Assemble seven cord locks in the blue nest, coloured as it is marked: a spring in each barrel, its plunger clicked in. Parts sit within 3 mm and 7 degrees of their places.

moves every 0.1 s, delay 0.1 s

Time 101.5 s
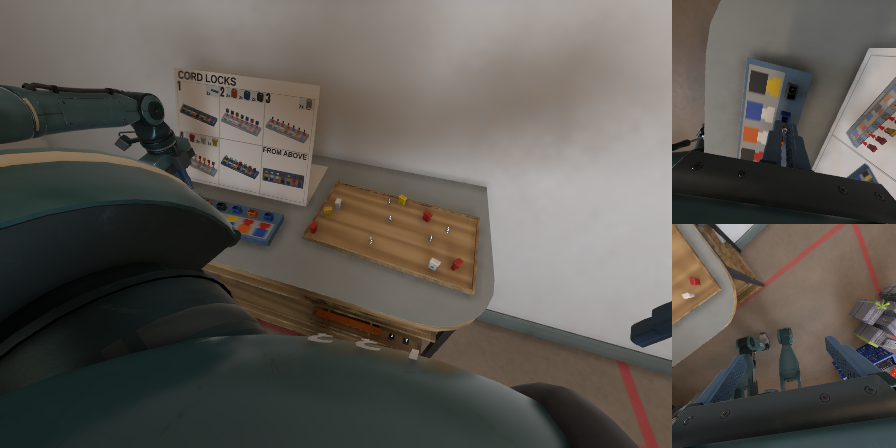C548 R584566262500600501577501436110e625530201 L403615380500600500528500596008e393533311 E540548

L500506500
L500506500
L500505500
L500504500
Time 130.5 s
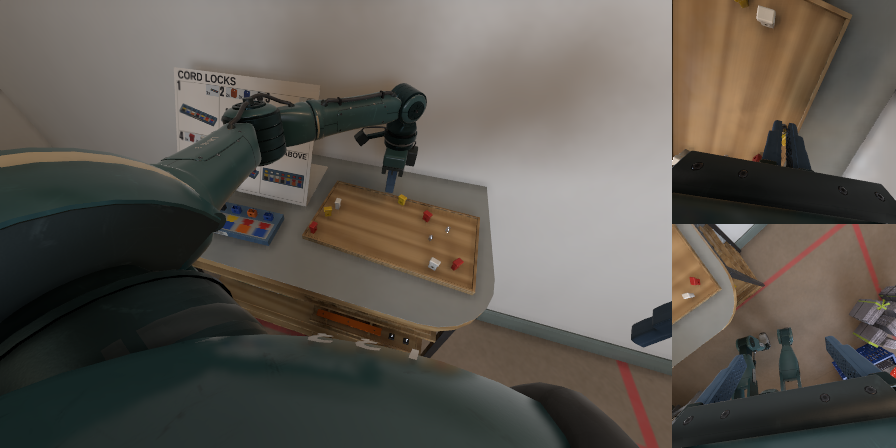C548 R584566262500600501577501436110e624530201 L534612381500600500528500596008e467555345 E540548

L458491496
L450494494
L442497494
L437499493e442490489
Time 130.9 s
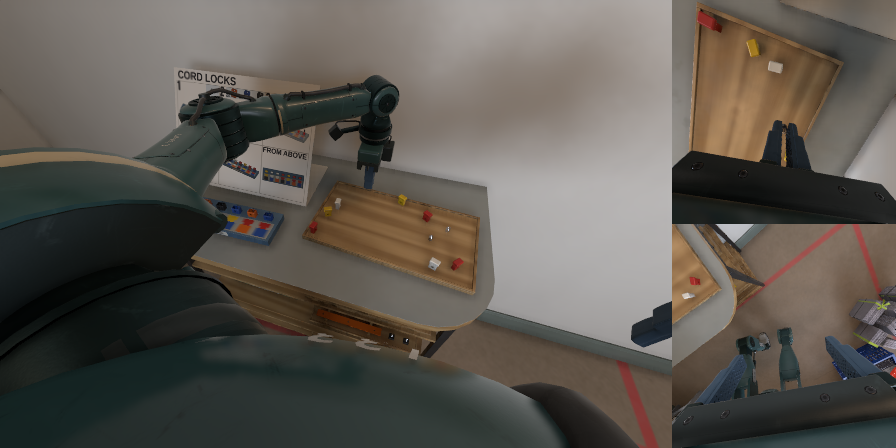C548 R584566262500600501577501436110e624530201 L517608379500600501528499596008e450553345 E540548

L436500493
L436500493499500500500
L436500494
L435500494
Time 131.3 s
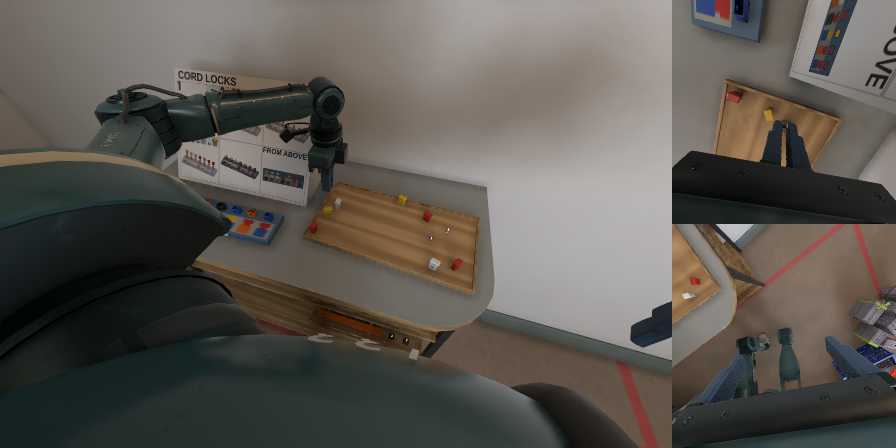C548 R584566262500600501577501436110e625530201 L491608377500600501528499596008e426549339 E540548

L436500493
L436501494
L438501494
L443500494
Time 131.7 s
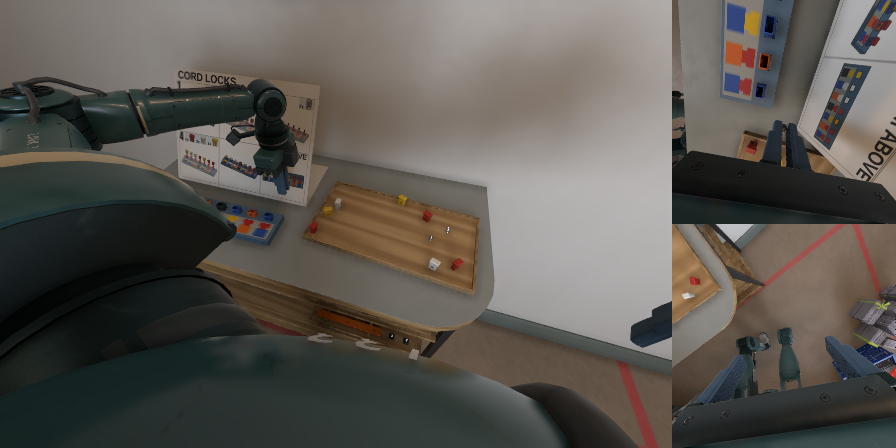C548 R584566262500600501577501436110e625530201 L464608374500600501528499596008e406542326 E540548

L451499495
L457500497
L466504497
L476508498
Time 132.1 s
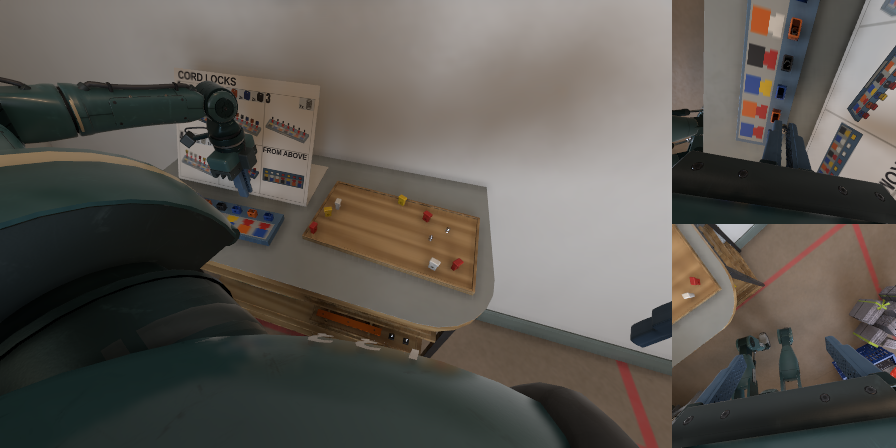C548 R584566262500600501577501436110e625530201 L442608372500600500528500596008e396535315 E540548

L486512499
L492513499
L497511499
L499507500
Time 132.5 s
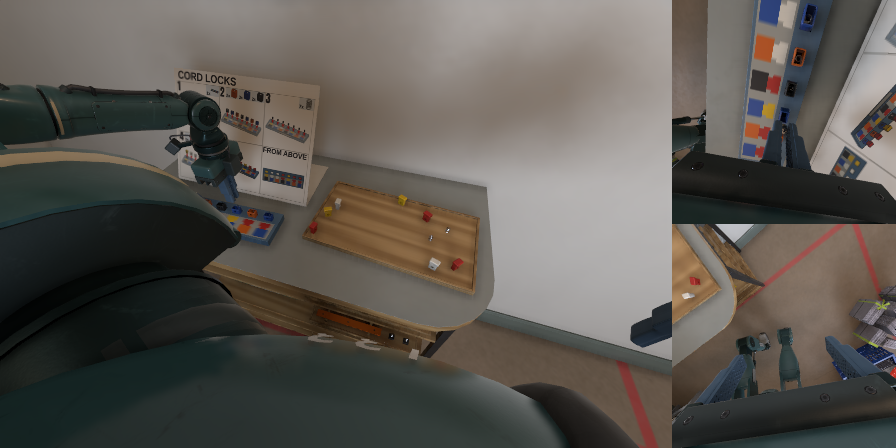C548 R584566262500600501577501436110e625530201 L435613371500600500529500596008e395533313 E540548

L500504500
L500502500
L500501500
hold
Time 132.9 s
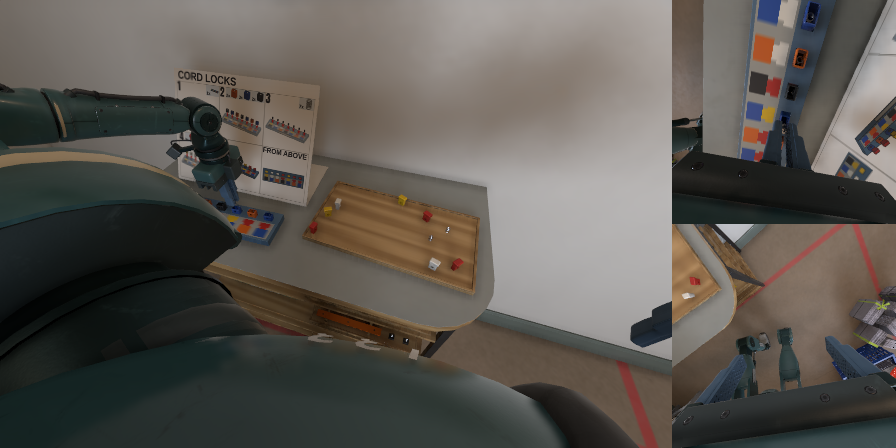C548 R584566262500600501577501436110e625530201 L435615371500600500529500596008e395533313 E540548

hold
L501502501500499500500
L501505501
L500506500
L500506500
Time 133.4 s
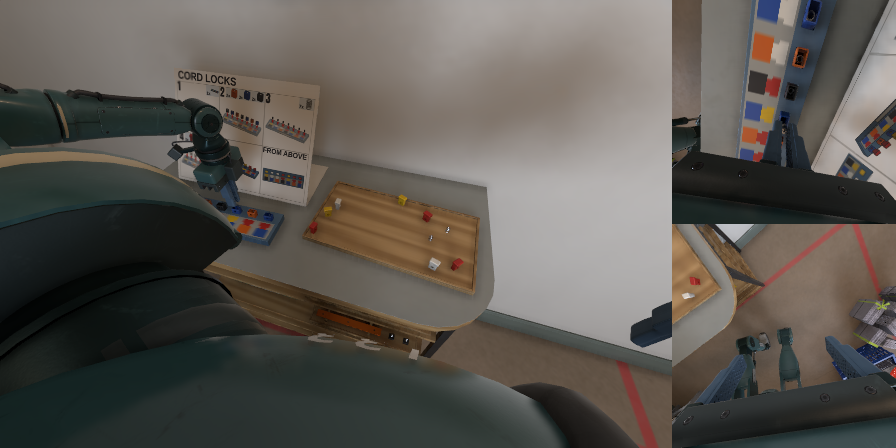C548 R584566262500600501577501436110e625530201 L435616371500600500528500596008e395534314 E540548

L500506500
L500506500
hold
L500501500
